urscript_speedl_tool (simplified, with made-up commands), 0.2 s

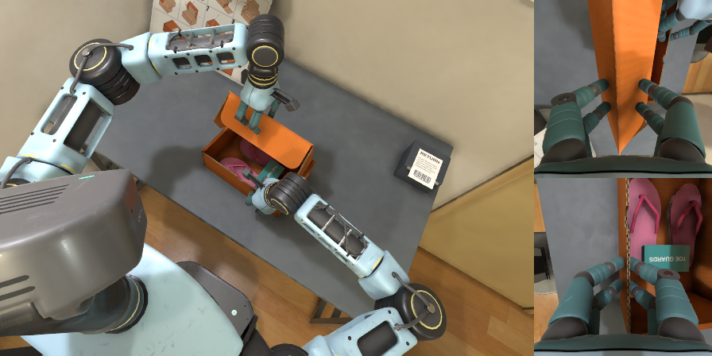R 56 741 304, -22 91 34, 58 -16 80, 0, tips 19 -5 130, 19 10 130, -19 8 131, -19 -6 131. L 40 580 442, 2 100 2, -59 3 -81, 37, tips 19 28 131, 19 -26 130, -19 -25 131, -19 26 131. Base. Camera 1564, 9 90 44, 99 -11 0

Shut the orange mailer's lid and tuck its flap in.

right: speedl(in_tool([0.001, 0.002, -0.002, 0.00, 0.00, 0.00]), a=5)
right: rq_move(248)
right: set_thumb([0.000, -0.031, 0.009])
right: set_index([0.000, 0.045, 0.013])
right: set_middle([0.000, 0.047, 0.014])
right: set_ring([0.000, -0.044, 0.014])
left: speedl(in_tool([0.000, 0.029, 0.018, 0.01, 0.00, -0.01]), a=5)
left: rq_move(174)
left: set_thumb([0.000, -0.005, -0.002])
left: set_index([0.000, 0.011, -0.002])
left: set_middle([0.000, 0.013, -0.002])
left: set_ring([0.000, -0.010, -0.005])
set_base([0.000, 0.000, 0.00])
